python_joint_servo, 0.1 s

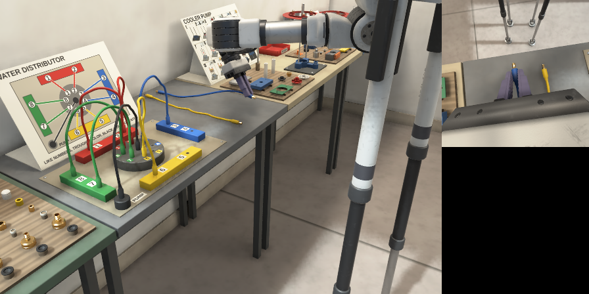R joints -42 87 104 87 -114 -99 -60, 673 -22 86, -56 -4 -82, -24 97 11, 12. Torso joints 682. Base. Camera -303 1047 641, 64 -61 -47, -70 -72 -2
arm.servo_j([-0.730, 1.525, 1.810, 1.522, -1.993, -1.726, -1.055])
arm.gripper.move(0.012)
torso.move(0.682)
base.move(0.000, 0.000, 0.000)

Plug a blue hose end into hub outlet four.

arm.servo_j([-0.728, 1.608, 1.802, 1.622, -1.925, -1.721, -1.127])
arm.gripper.move(0.000)
